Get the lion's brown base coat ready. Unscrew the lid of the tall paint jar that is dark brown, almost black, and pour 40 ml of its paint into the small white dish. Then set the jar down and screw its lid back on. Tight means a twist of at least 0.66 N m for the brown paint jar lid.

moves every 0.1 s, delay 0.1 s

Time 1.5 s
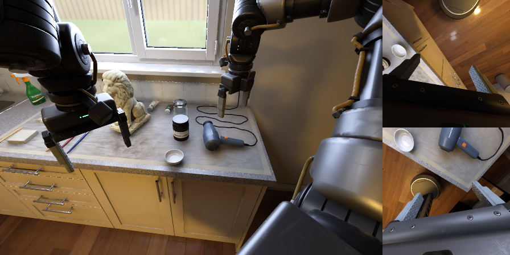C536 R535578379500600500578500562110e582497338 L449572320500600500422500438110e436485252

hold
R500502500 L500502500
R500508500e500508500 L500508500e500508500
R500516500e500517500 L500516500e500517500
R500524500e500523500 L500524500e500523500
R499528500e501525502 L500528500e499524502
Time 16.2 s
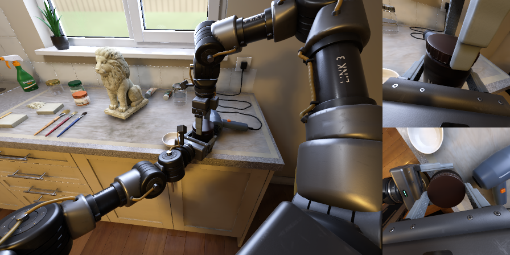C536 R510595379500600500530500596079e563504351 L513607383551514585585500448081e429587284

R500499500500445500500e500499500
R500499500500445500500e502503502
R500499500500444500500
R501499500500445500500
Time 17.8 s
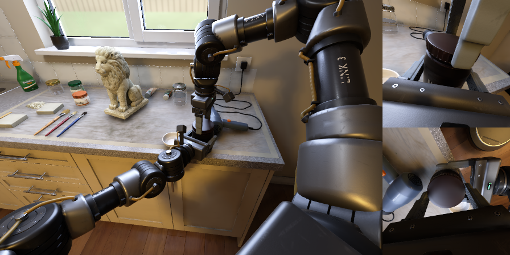C536 R511595379500600500469500405079e563504351 L513607383551514585586500448081e429587284

R500499500500444500500
R500498500500445500500e498497498
R500498500500446500500e500502501
R500496500500448500500
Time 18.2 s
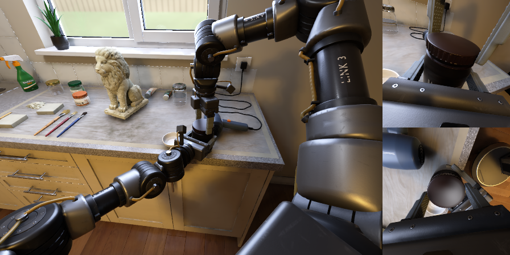C536 R511595379500600500545500411079e563504351 L513607383551514585585500448081e429588284

R500489500500460500500
R500481499500474499500
R500477499500488499500e499490492
R500479500e500492493
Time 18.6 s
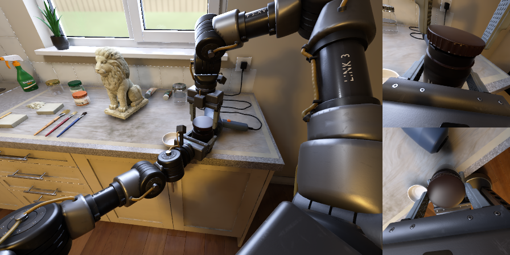C536 R511590379500600500586500449079e563501349 L513607383552514585585500448081e429588284

R500487500
hold
hold
hold
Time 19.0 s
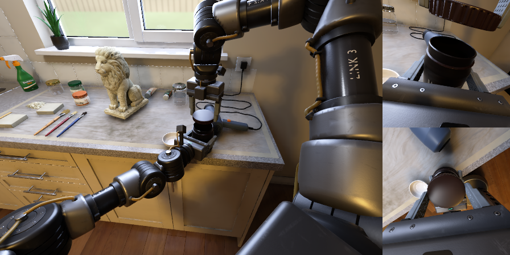C536 R511584379501600500588500452079e563499347 L513607383552514585585500448081e429587284

hold
R500500500
R500501500
hold
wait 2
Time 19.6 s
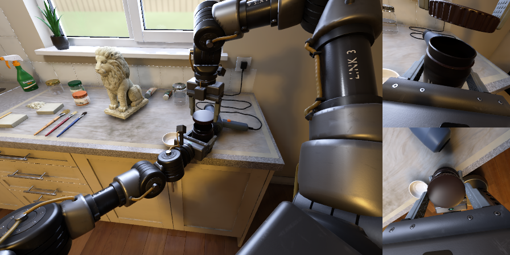C536 R511585379501600500588500452079e563499347 L513607383552514585585500448081e429587284

R505496499
R512491497
R522484494500500501500
R530477492
R535474491
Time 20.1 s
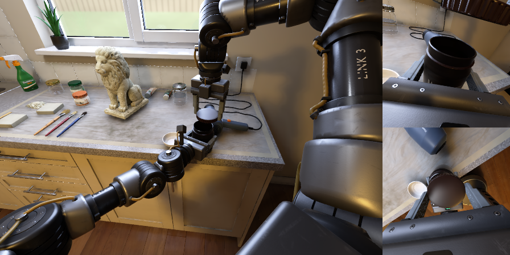C536 R515582378500600500588500452079e568498345 L513607383552514585585500448081e429587284

R534475491
R527481493e517487480
R518487495e509488484
R508493497
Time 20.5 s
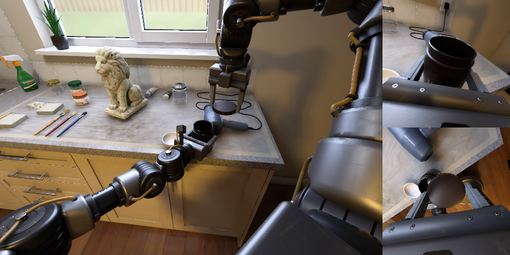C536 R528572375499600500588501452079e579494337 L513607383552514585585500448081e429587284

R502497499
hold
hold
hold
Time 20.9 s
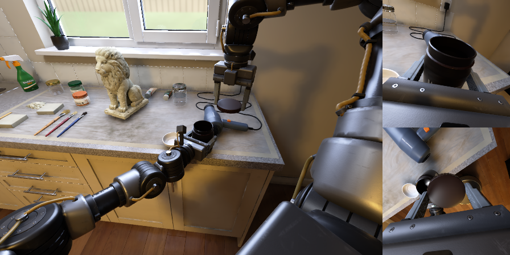C536 R530571374500600500588500452079e580493334 L513607383552514585585500448081e429588284

L500495500
L500490500
L500481500
L500476499
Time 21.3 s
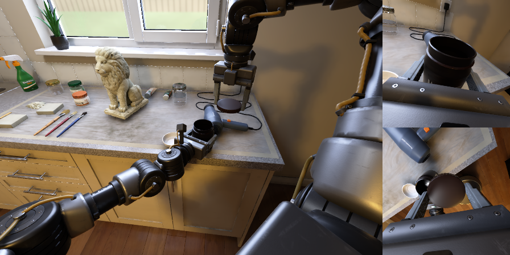C536 R530571374500600500588500452079e580493334 L513605383552514585585500448081e429587283

L500477498
L500483499501500500500
L500491500
L500496500
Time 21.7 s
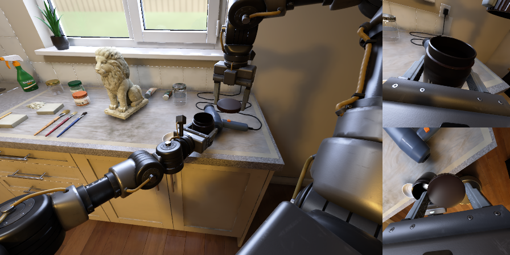C536 R530571374500600500588500452079e580493335 L513597383551514585585500448081e427582285

L500498499
hold
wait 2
L494498499499500499500
L487497498497500497500
